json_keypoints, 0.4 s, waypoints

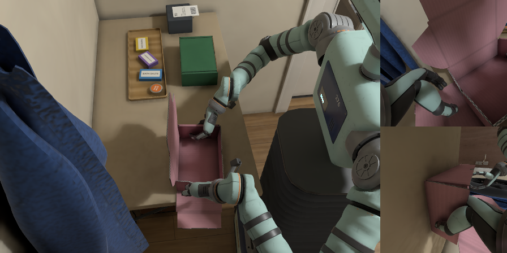R 446 -108 888, 72 -8 -69, 4 100 -8, 4, tips 12 30 104, 17 47 104, 4 47 104. L 432 138 934, -1 -34 -94, -100 2 0, 45, tips 13 -9 104, 17 -66 105, 3 -67 105. Base. Camera 457 596 1881, 0 -59 -80, -100 1 -1
{"right": {"points": [359.0, -97.7, 970.2, 445.3, -119.5, 888.9, 446.2, -95.6, 886.9], "thumb": [12.3, 30.3, 103.6], "index": [17.2, 46.8, 104.1], "middle": [3.7, 47.1, 104.0]}, "left": {"points": [432.8, 178.4, 1047.3, 399.3, 138.1, 934.5, 464.2, 137.0, 934.3], "thumb": [12.7, -8.9, 104.5], "index": [17.4, -66.1, 105.0], "middle": [3.4, -66.7, 104.9]}, "base": [0.0, 0.0, 0.000]}

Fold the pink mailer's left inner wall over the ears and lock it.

{"right": {"points": [359.4, -99.4, 961.6, 448.5, -118.8, 883.0, 449.2, -98.9, 881.3], "thumb": [16.3, 53.2, 93.5], "index": [16.7, 33.7, 98.1], "middle": [4.0, 42.8, 101.2]}, "left": {"points": [431.3, 234.0, 1075.0, 401.1, 193.4, 962.2, 459.9, 190.1, 963.1], "thumb": [12.7, -15.0, 104.5], "index": [17.4, -62.4, 105.0], "middle": [3.4, -64.3, 104.9]}}
